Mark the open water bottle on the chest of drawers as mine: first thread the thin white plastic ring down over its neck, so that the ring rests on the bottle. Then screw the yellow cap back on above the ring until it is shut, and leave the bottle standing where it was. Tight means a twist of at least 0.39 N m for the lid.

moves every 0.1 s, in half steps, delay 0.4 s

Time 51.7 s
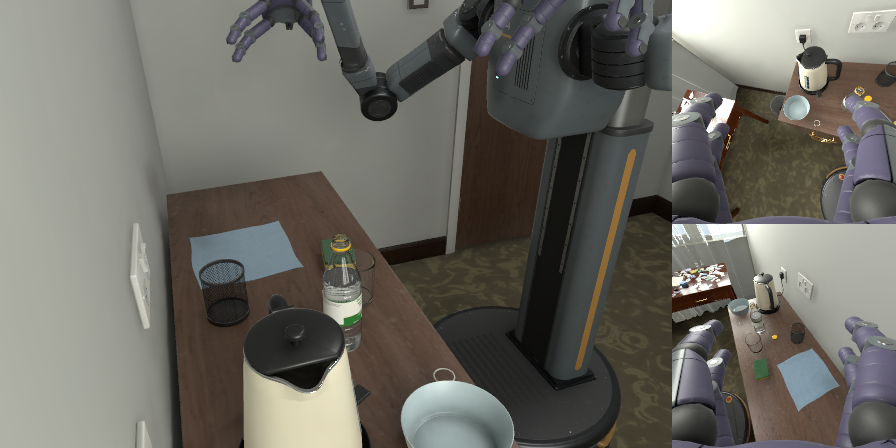C529 R464553524490547412401501511151t522413676i522587676m478587676r478413676e522609623 L556533407456571445448529580151t522588676i522412676m478412676r478588676e674538420

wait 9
Rt500501500i500499500m500499500r500501500 Lt500499500i500501500m500501500r500499500
Rt500509500i500491500m500491500r500509500 L500500500501498501500t500491500i500509500m500509500r500491500
R500504497500498500500t500512500i500488500m500488500r500512500 L500502500503496500500t500488500i500512500m500512500r500488500
R502508491497496500500t500511500i500489500m500489500r500511500 L497506500506492500500t500489500i500511500m500511500r500489500
R505514486496494499500t500508499i500490499m500490499r500510499 L496512499509490502500t500492500i500511500m500511500r500489500
R507524477496492499500t500505500i500489500m500489500r500511500 L494520498509486502500t500495500i500511500m500511500r500489500
R511534467497492500500t500505500i500489500m500489500r500511500 L493528496511484502500t500495500i500511500m500511500r500489500
R514542457496492502500t500506500i500488500m500488500r500512500 L489538498513484501500t500494500i500511500m500511500r500489500
R517550448494492500500t500508500i500489500m500489500r500511500 L487546496511484502500t500493500i500511500m500511500r500489500
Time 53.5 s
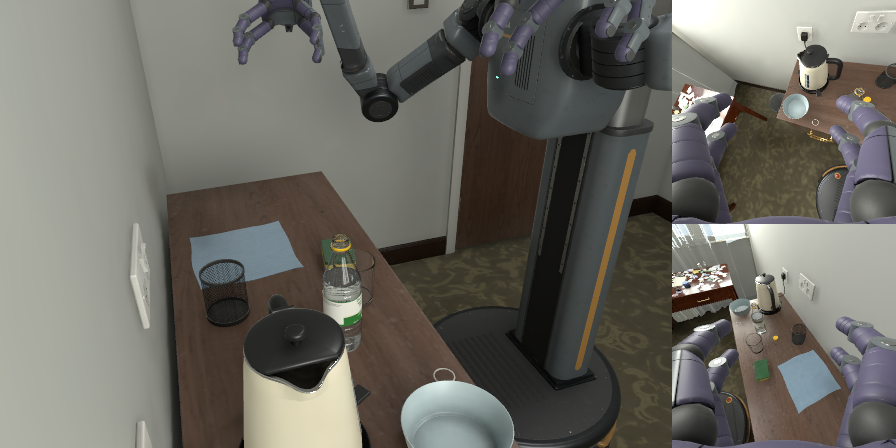C529 R465555522493545411400501508128t522426676i522573676m478573676r478427676e523611622 L556535407459573446443525578128t522574676i522426676m478426676r478574676e673537419

R519560439496492499500t500508500i500489500m500489500r500511500 L486556495510484501500t500492500i500511500m500511500r500489500
R522564434494492500500t500508500i500495500m500495500r500505500 L485560492510482501500t500492500i500512500m500512500r500488500
R525568426494492500500t500509500i500495500m500495500r500505500 L484566494511484502500t500491500i500512499m500512499r500488499
R527574422496494499500t500509500 L481572494511484502500t500491500i500512494m500512494r500488494
R528576418494494500500t500499500i500494500m500494500r500506500 L481578494510482501500t500491500i500512487m500512487r500488487
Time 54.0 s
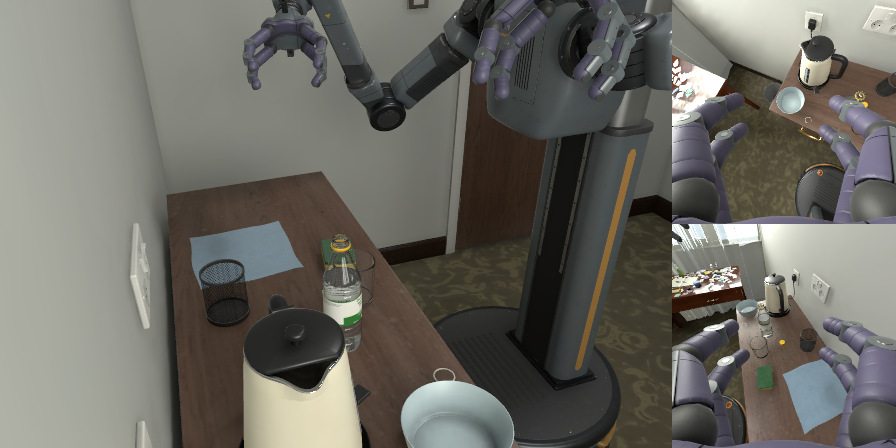C529 R469568509500542409400501500101t522436676i522556676m478556676r478444676e528617618 L553546406466578448431517570102t522564676i522443676m478443676r478557676e670536417

R528576415494492500500t500507499i500483498m500483498r500517498 L480584493509482502500t500491499i500513481m500513481r500487481e482506487
R526578413496492499500t500503500i500500499m500500499r500499500 L478586491509484502500t500489494i500504492m500504492r500496492
R527576412494494500500t500510499i500492499m500492499r500508499 L478588491510484501500t500488488i500503492m500503492r500497492
R527574412494494500500t500500501i500509501m500509501r500491501 L480592493510482501500t500488484
R526570413494492500500t500499500 L478594494509482502500t500490490i500502498m500502498r500498498
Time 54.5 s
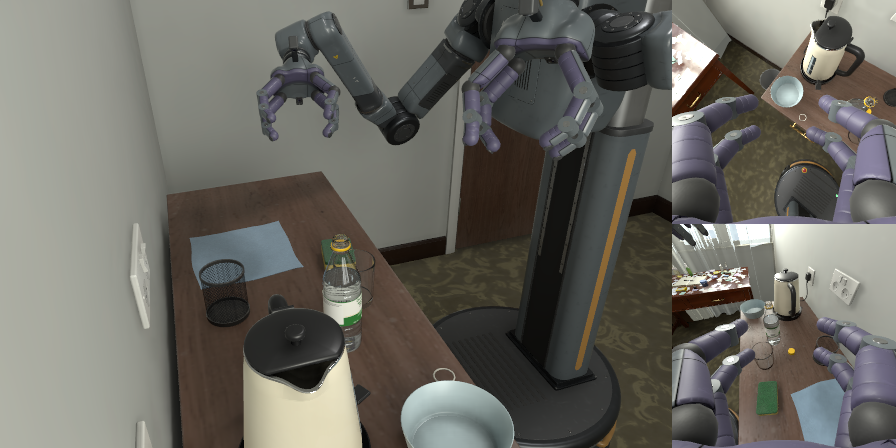C529 R476587487507537407400501493084t522444676i522547676m478547676r478453676e535625610 L548567404473583451420509559068t522550676i522463664m478463664r478537664e667535415

R523568416496492502500 L477594493507482501500t500491500i500510495m500510495r500490495
R522564418496494502500 L477594493507482501500t500501500i500500499m500500499r500500499
R521554422496494499500e515506450 L478594494507482501500t500500496i500501499m500501499r500499499
R520546427496494499500 L481592494507482501500t500501492i500495501m500495501r500505501
R515536438 L481590494507482501500t500500495
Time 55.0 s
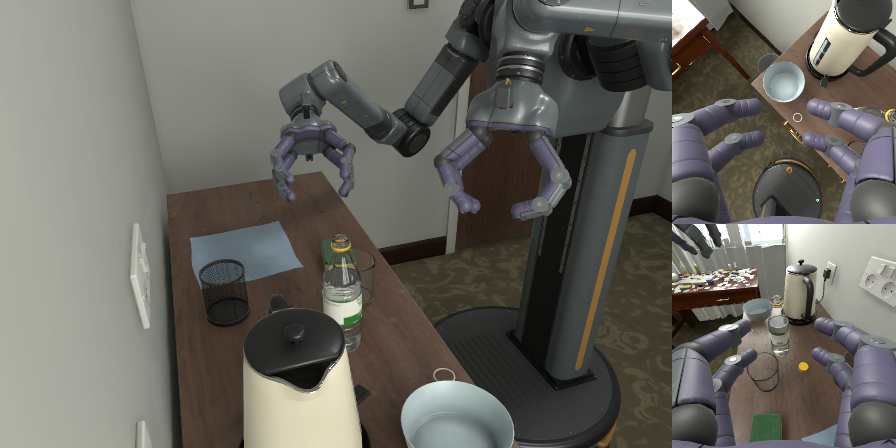C529 R484607463514533407401500485082t522449676i522550676m478550676r478450676e540629599 L542593402481587454411504545045t522533661i522468657m478468657r478532657e658537409

R513528453497498500500 L481588494507482501500t500500498
R507516468 L481584494507482501500
R503510481 L483582495507482501500
R502502491 L486578495506482500500
L488572495504482501500
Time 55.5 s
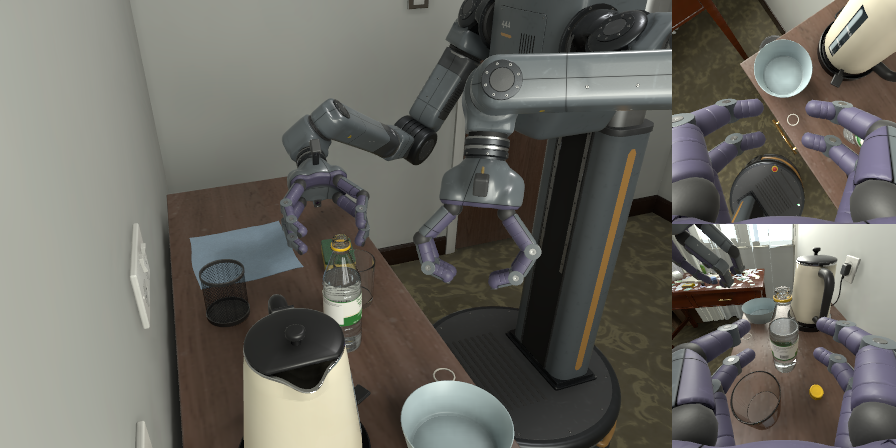C529 R489619445519529406402500480083t522449676i522551676m478551676r478449676e543630587 L537619400489590458404501528047t522533656i522467656m478467656r478533656e647545403

L490564496504484501500
L493558499503486500500
L494550500503490500500
L496538499501494501500
L499524499
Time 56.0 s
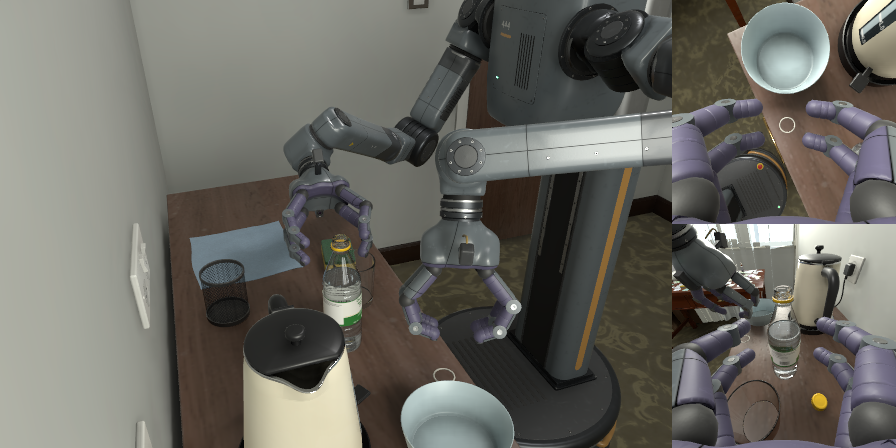C529 R490620442519529406402500480083t522449676i522551676m478551676r478449676e543630585 L533640398496592462401500511047t522533656i522467656m478467656r478533656e637556400

L499514501
L499506501500500500500
hold
hold
R501506493 L501508501
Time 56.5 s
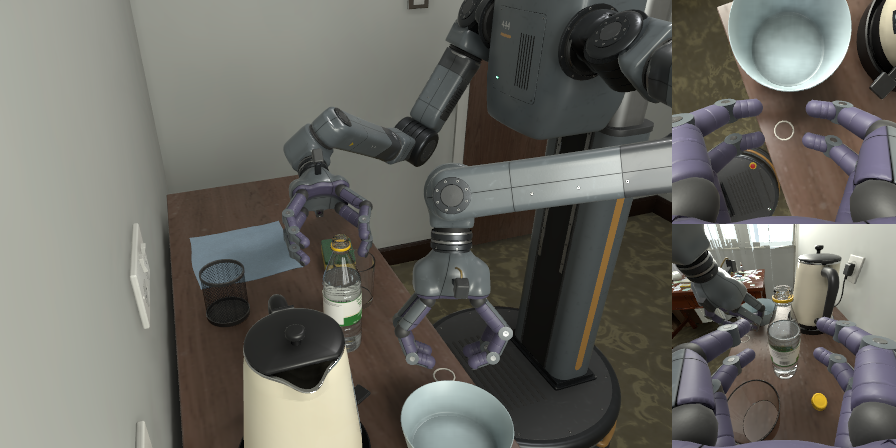C529 R490620442519529406402500480083t522449676i522551676m478551676r478449676e543630585 L532649398498593463400500506047t522533656i522467656m478467656r478533656e634560400

R503512484 L501520501
R506522476 L499534501
R508530467501500501500 L499542501
R508532464 L499538501
R508528464 L499526501
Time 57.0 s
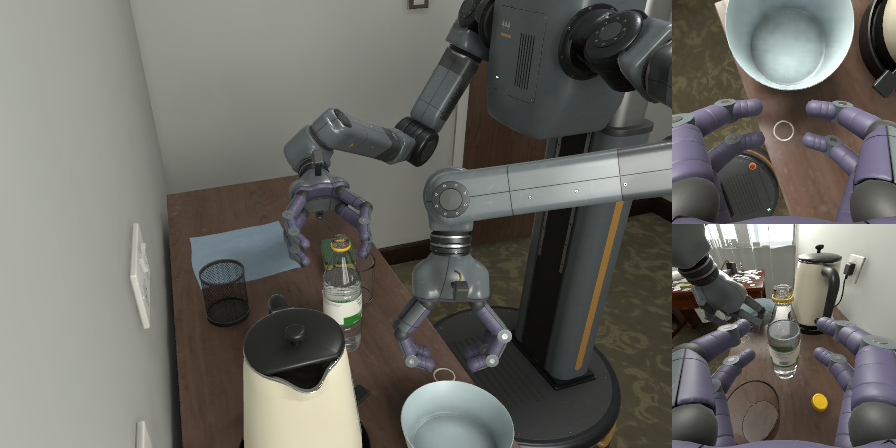C529 R490622440519529406402500480083t522449676i522551676m478551676r478449676e543629584 L532651398498593463400500506047t522533656i522467656m478467656r478533656e633561400

R507526468 L501516501
R506524473 L503510500
R503518481
R504512487 Lm500500501r500500501
hold
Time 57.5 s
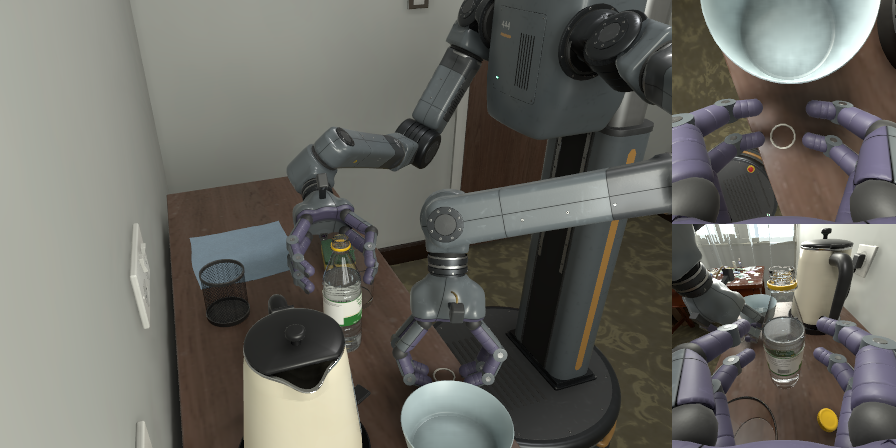C529 R492630431519529406402500480083t522449676i522551676m478551676r478449676e544628578 L532660398498593463400500506047t522533656i522467656m478467655r478533655e631564400

hold
Lt500497500i500504500m500504501r500496501
Lt500488500i500512500m500511501r500488501
Lt500488500m500511501
Lt500490500i500510500m500510500r500489500
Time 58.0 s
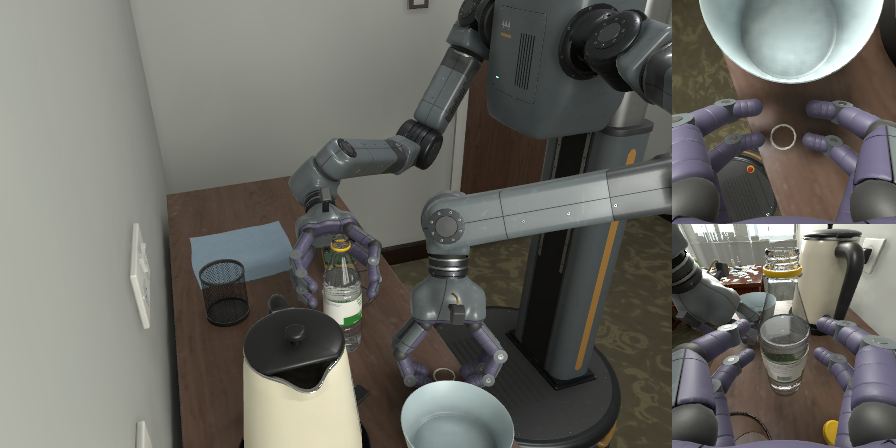C529 R493632428519530406402500480083t522449676i522551676m478551676r478449676e544628576 L532660398498593463400500506047t522533656i522467656m478467655r478533655e631564400

Lt500503499i500501499m500501499r500499499
Lt500503499i500502498m500504498r500497498
Lt500501498i500503497m500506497r500495497
L500504500i500504498
Lt500496499i500505499m500508498r500492498
hold
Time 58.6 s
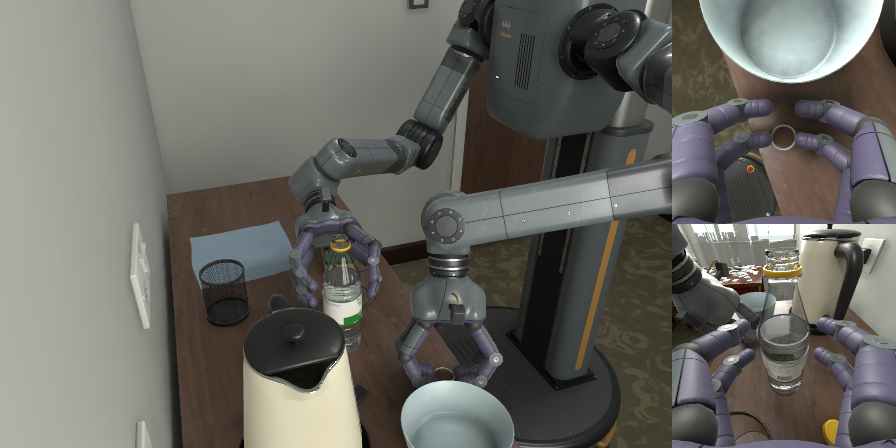C529 R492633428519530406402500480083t522449676i522551676m478551676r478449676e544628576 L532660398498593463400500506025t522523655i522478655m478476655r478524655e631564400

hold
hold
hold
hold
hold
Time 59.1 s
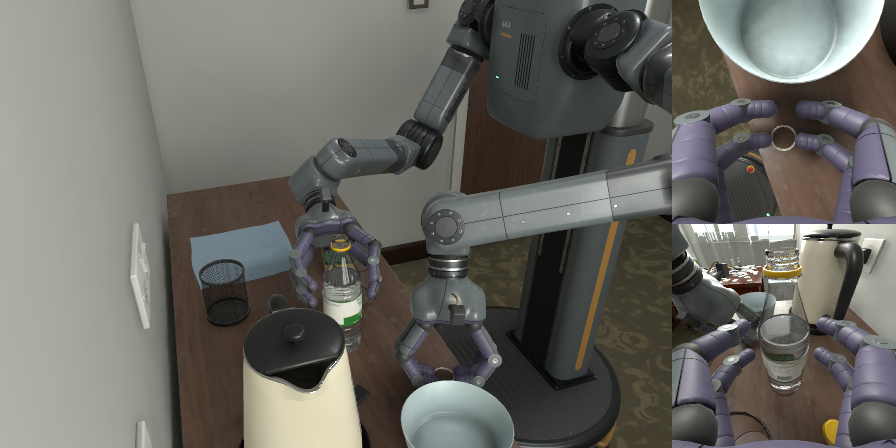C529 R492632428519530406402500480083t522449676i522551676m478551676r478449676e544628576 L532660398498593463400500506017t522520654i522484653m478476655r478524655e631564400

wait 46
L500502500
L500500500
L500492500
L500482500
R500500500 L500472500
L501468501
L501472501
L500480500
L499490499
hold
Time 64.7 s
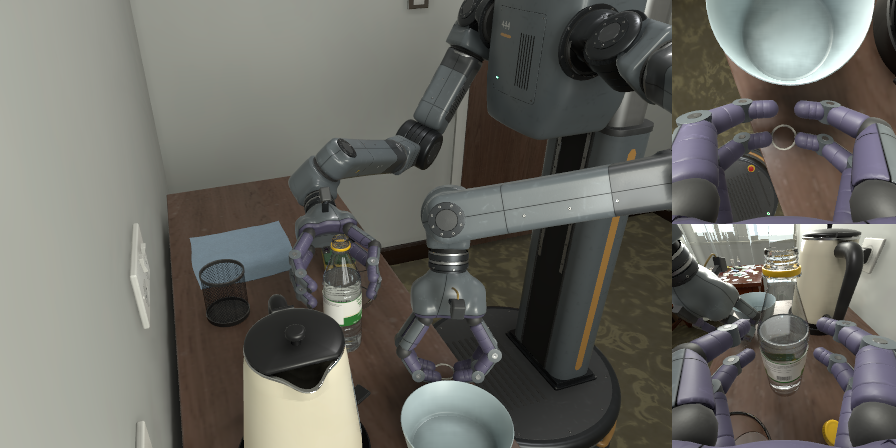C529 R492633428519530406402500480083t522449676i522551676m478551676r478449676e544628576 L532656398498593463400500506016t522520654i522484653m478476656r478523656e633562400

hold
hold
Rt500505500i500495500m500495500r500505500 L502486504
L503470508
Rt500505500i500495500m500495500 L502446515
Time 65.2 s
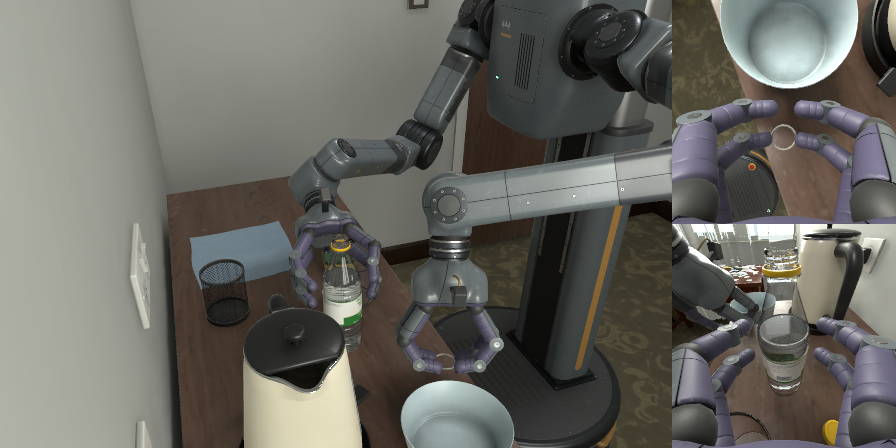C529 R492633428519530406402500480083t522449676i522551676m478551676r478449676e544628576 L532652398498593463400500506016t522520654i522484653m478476656r478523656e633562400

Rt500505500i500495500m500495500r500505500 L500424521
Rt500505500i500495500m500495500r500505500 L493402526
Rt500505500i500495500m500495500r500505500 L486392531500502500500
Rt500505500i500495500m500495500r500505500 L475392531500506500500
Rt500505500i500495500m500495500r500505500 L464396532499510499500
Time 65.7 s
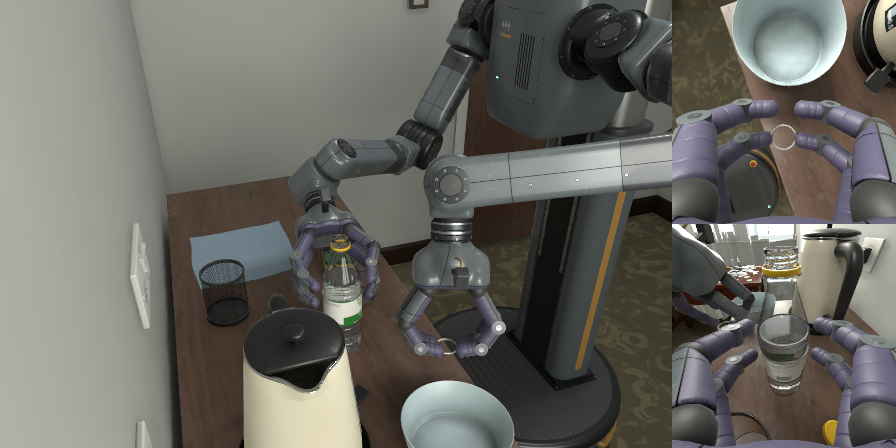C529 R492633428519530406402500480072t522455676i522546676m478546676r478454676e544628576 L532641401497593463400500506016t522520654i522484653m478476656r478523656e635558400

Rt500505500i500495500m500495500r500505500 L449400533497518500500e449522494
Rt500505500i500495500m500495500r500506500 L438406533499526501500e439518496
Rt500499500i500495500m500500499r500501500 L425416533497532503500
Rt500502499i500497499m500496499r500504499 L418428532495536503500
Rt500505499i500492498m500491498r500509498 L410446529492540503500
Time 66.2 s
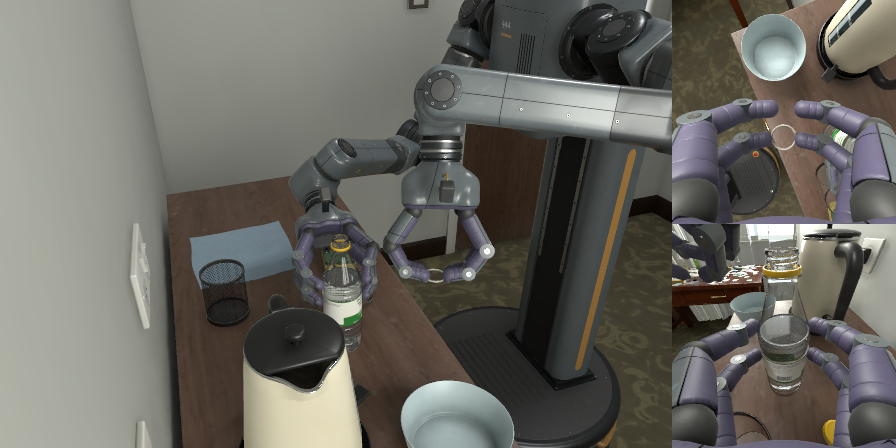C529 R492633428519530406402500480058t522462676i522539676m478540676r478460676e544628576 L524612410494592462401499515016t522520654i522484653m478476656r478523656e628560399

Rt500510498i500488497m500486498r500514497 L405464528490542505500
Ri500488497 L414488525489542506500
L426506520489540506500
L448520513490532505500
Ri500489498 L468528506493522505500
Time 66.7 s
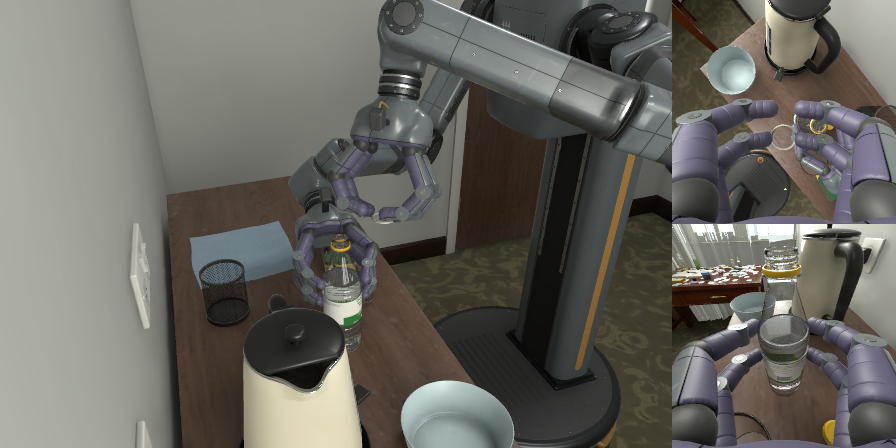C529 R492633428519530406402500480054t522463676i522537676m478538676r478462676e544628576 L501595418478590463412499548016t522520654i522484653m478477656r478523656e608566400

L483524504
L493514502499504501500
L499508501
hold
hold
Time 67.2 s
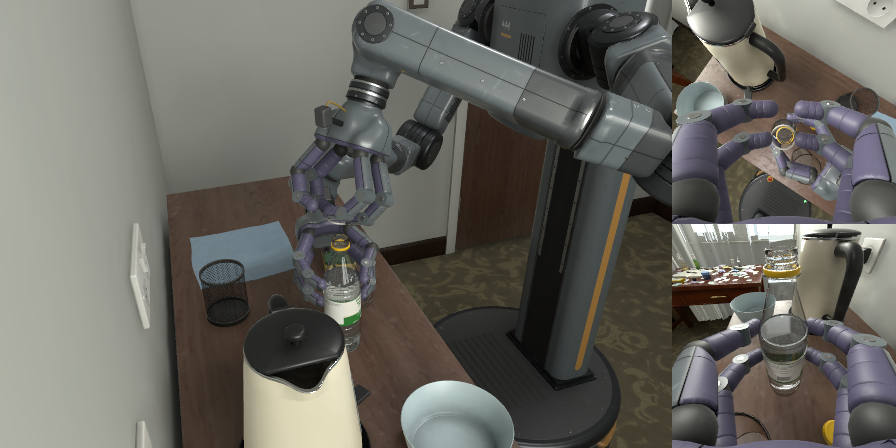C529 R492633428519530406402500480052t522464675i522535675m478536676r478463676e544628576 L488599421466587463427500568016t522520654i522484653m478477656r478523656e603569402

hold
L503506503
L504512504
L505518507
L506522508
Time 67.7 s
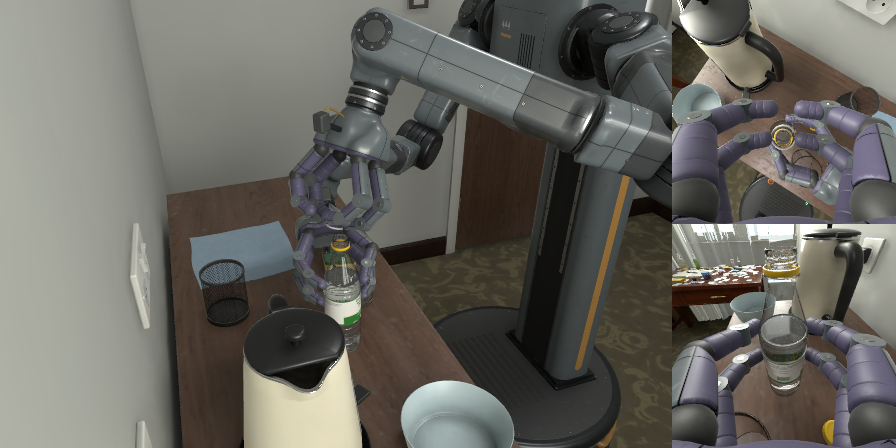C529 R492633428519530406402500480051t522464675i522535675m478536676r478463676e544628576 L487600421466587463427500569016t522520654i522484653m478477656r478523656e603569402

L506520505
L503516503
L501512501
L500508500
hold
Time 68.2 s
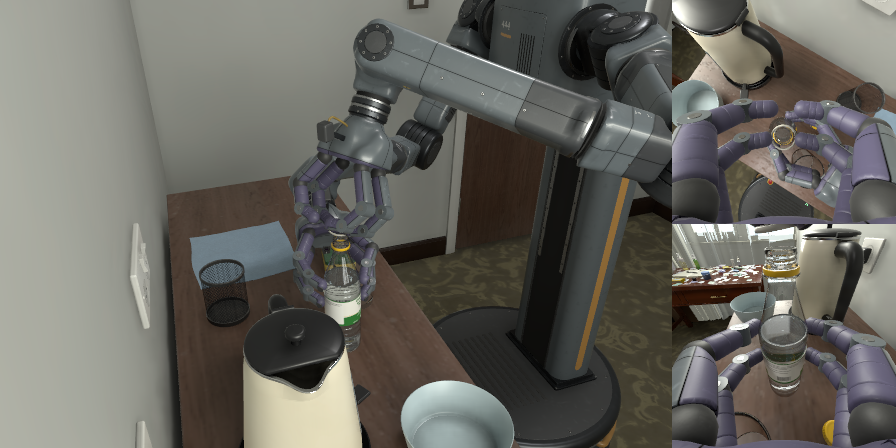C529 R492633428519530406402500480051t522464675i522535675m478536676r478463676e544628576 L489604423466587463427500569016t522520654i522484653m478477656r478523656e605570401

L499500499t500498500i500502500m500507498r500493498
L497500497t500497500i500503500m500506498r500493498
L498502496
L498504496t500501502i500495503m500499501r500500501
L500506497m500499502r500500502
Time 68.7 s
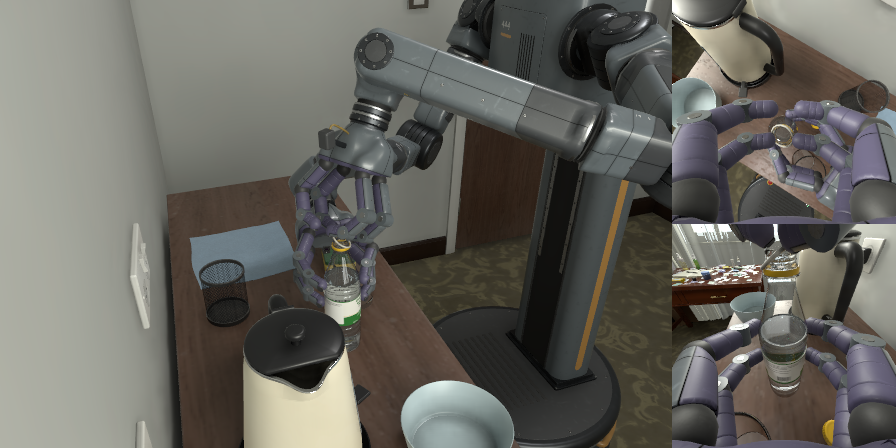C529 R492633428519530406402500480051t522465675i522535675m478536676r478463676e544628576 L489606423466587463427500569016t522520654i522484653m478481654r478520654e605570401

L499508499
L499510499
hold
L501508499
Lr500498500
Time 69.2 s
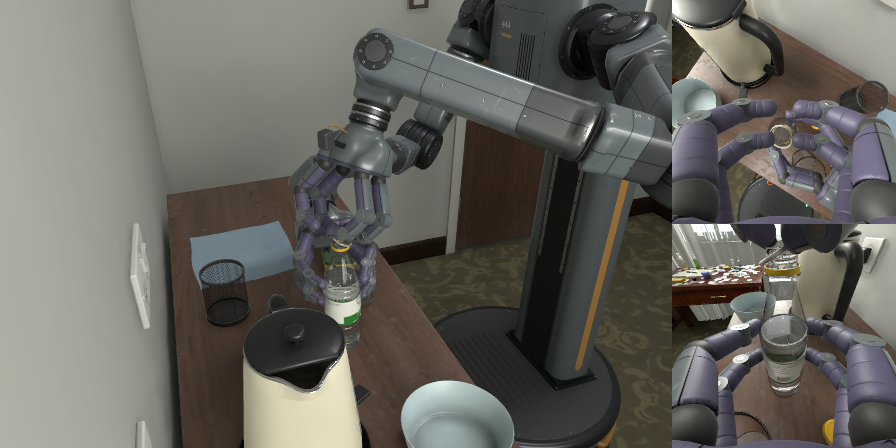C529 R492633428519530406402500480051t522465675i522535676m478536676r478463676e544628576 L488606423466587464427500569018t522519656i522481655m478480656r478520656e605570401

Lm500501500
L500502500
Lm500502500
Lt500504500i500495500m500497500r500503500
Lt500513500i500487500m500487500r500513499
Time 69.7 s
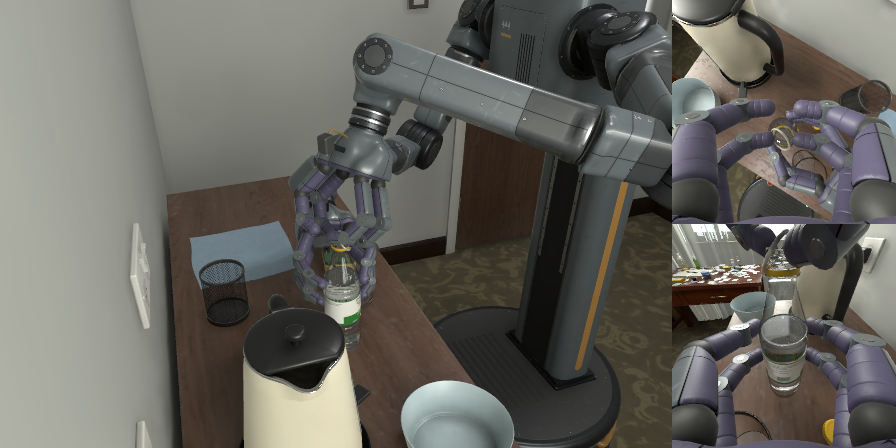C529 R492633428519530406402500480051t522465675i522535676m478536676r478463676e544628576 L488608422466587463427500569019t522519656i522481656m478479656r478520657e605570401

Lt500513501i500487500m500484500r500516499
Lm500489499r500512499
Lm500496500r500504500
hold
Lt500500499m500501500
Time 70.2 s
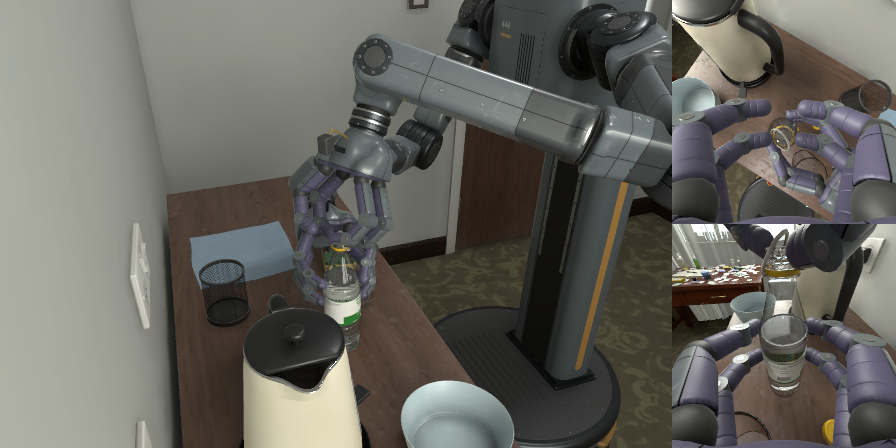C529 R492633428519530406402500480051t522465675i522535676m478536676r478463676e544628576 L488608422466587463427500569039t522530656i522471656m478470656r478530656e605570402

L500498500r500499500
hold
L503498500
hold
L503498500
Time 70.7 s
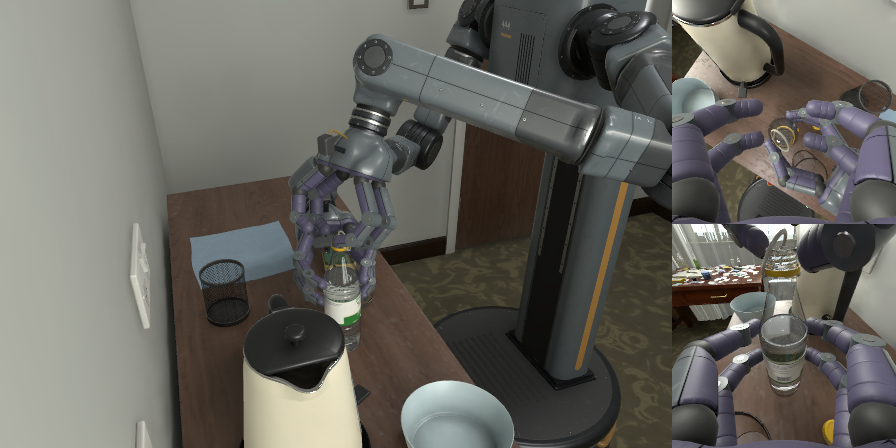C529 R492633428519530406402500480051t522465675i522535676m478536676r478463676e544628576 L488608422466587463427500569046t522533656i522467656m478466656r478534656e605570401

L503498500500502500500
L503498500499510501500
L501500501499518504500
L499500504499526507500
L499500504498532509500
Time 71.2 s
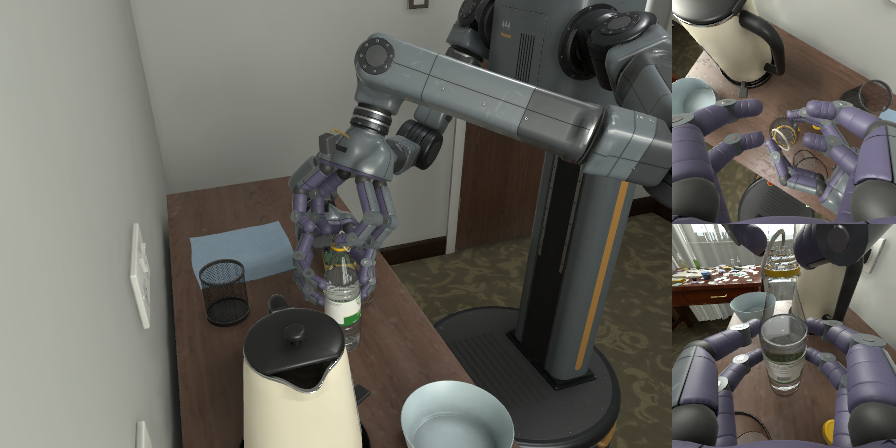C529 R492633428519530406402500480051t522465675i522535676m478536676r478463676e544628576 L489608422466587464428500569046t522533656i522467656m478466656r478533656e606570401

L499502504498534509500
L499502504498534509500
L500502506498536509500
L500502506499536507500
L499502504499534507500
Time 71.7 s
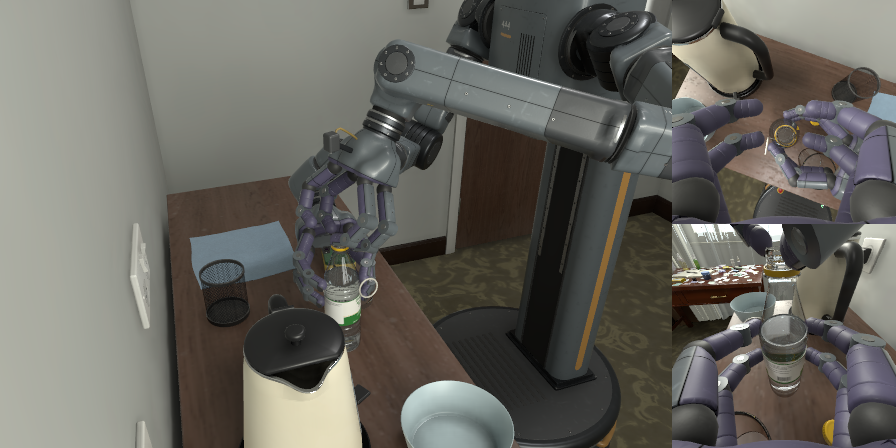C529 R492633428519530406402500480051t522465675i522535676m478536676r478463676e544628576 L488608423452583472447498585046t522533656i522467656m478467656r478533656e616567400

L499502504498534509500
L500502506498536509500
L502502504498536509500
L502502504499534507500
L502502504499530507500
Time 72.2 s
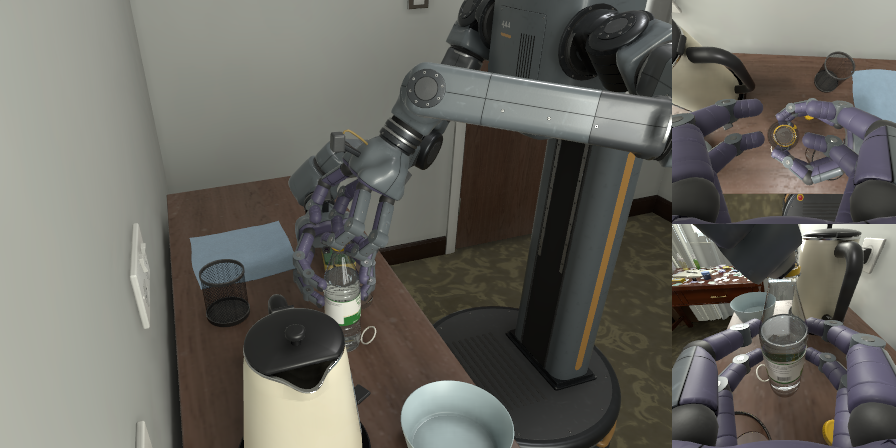C529 R492633428519530406402500480051t522465675i522535676m478536676r478463676e544628576 L488608425440579488478498597046t522533656i522467656m478467656r478533656e628561399

L500502503498522506500
L500502503499516504500
hold
hold
hold
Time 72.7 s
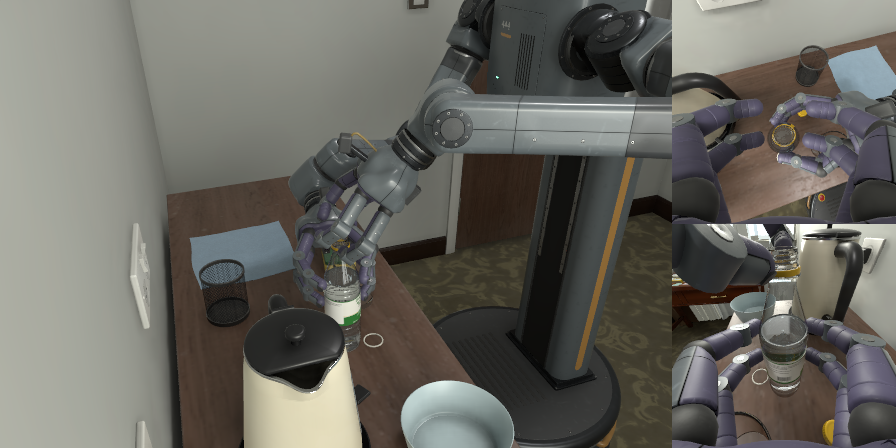C529 R492633428519530406402500480051t522465675i522535676m478536676r478463676e544628576 L488608427434575504507500600046t522533656i522467656m478467656r478533656e635557400

L506494500t500503507i500491513m500492513r500508513
L514490499t500512518i500488518m500489518r500511518
L527484494503498500500t500524519i500479517m500479517r500521517
L538480488507494498500t500523512i500485508m500485508r500515508
L549476482518484498500i500487504m500487504r500513504
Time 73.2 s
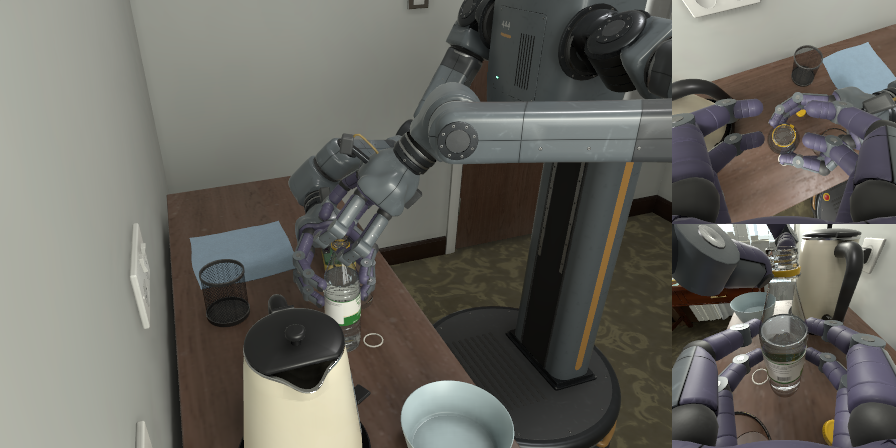C529 R492633428519530406402500480051t522465675i522535676m478536676r478463676e544628576 L488608427433574507510500600049t522534657i522465658m478465658r478535658e636556400

L557480475530474497500t500505500i500493501m500493501r500507501
L562486467541464496500e567444530
L563494460551456494500e564454533
L560500457555450493500
L554510457558448492500
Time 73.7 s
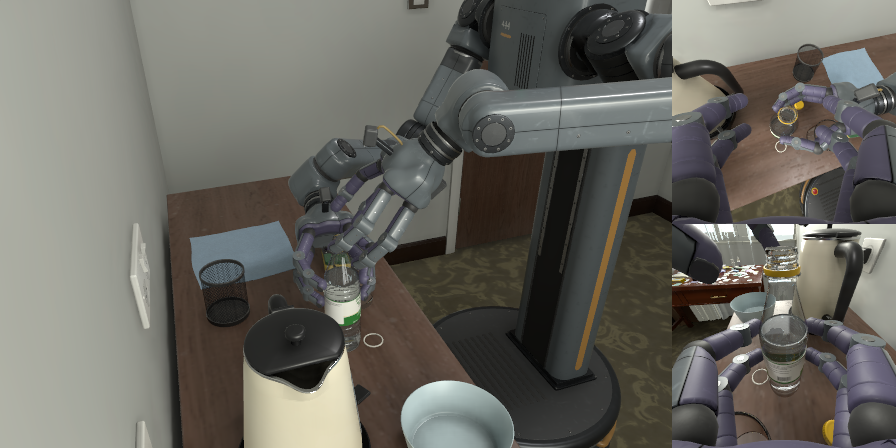C529 R492633428519530406402500480051t522465675i522535676m478536676r478463676e544628576 L499603423433574508498487599098t522560676i522442676m478442676r478558676e648544404

L549518460559450491500
L542526462559450488500
L531534468557450487500
L520542478557450487500
L506550487556450485500
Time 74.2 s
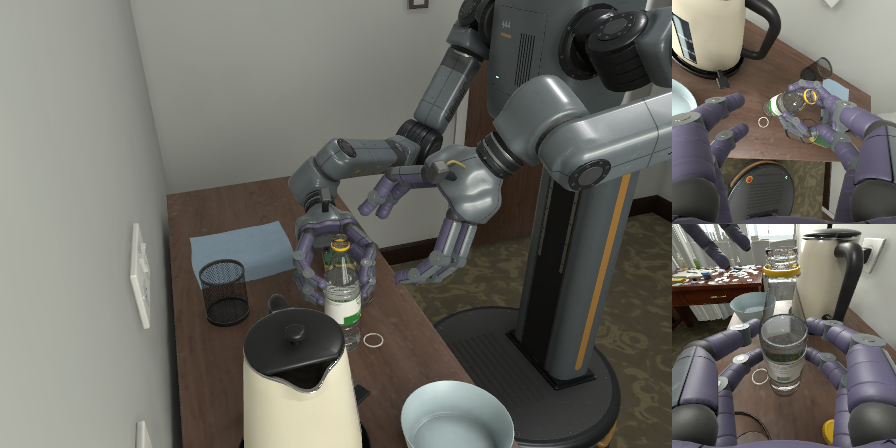C529 R492633428519530406402500480051t522465675i522535676m478536676r478463676e544628576 L515604412433572516455443568099t522559676i522441676m478441676r478559676e663534412

L496556496557452484500
L483560504557452484500
L474564511556452483500
L464564519551456481500
L456564525544460483500
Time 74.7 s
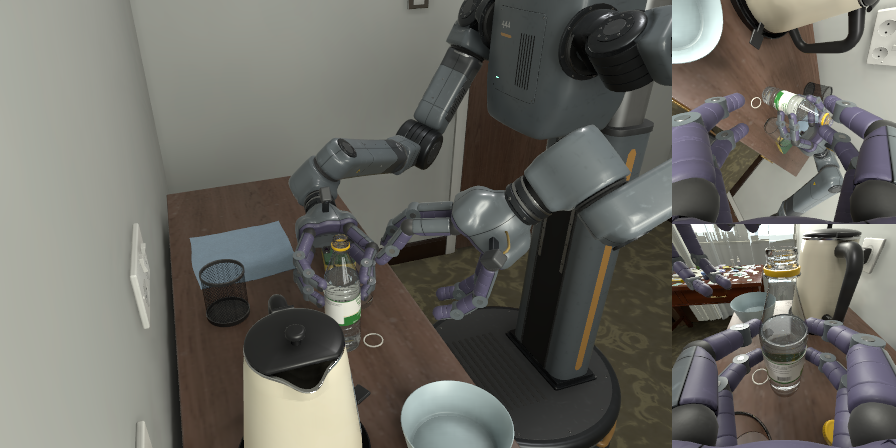C529 R492633428519530406402500480051t522465675i522535676m478536676r478463676e544628576 L519616407433570524428431502099t522559676i522441676m478441676r478559676e662534412

L451562531533470487500
L449558533524480492500
L451550531511488497500
L454542531
L462530528500498500500
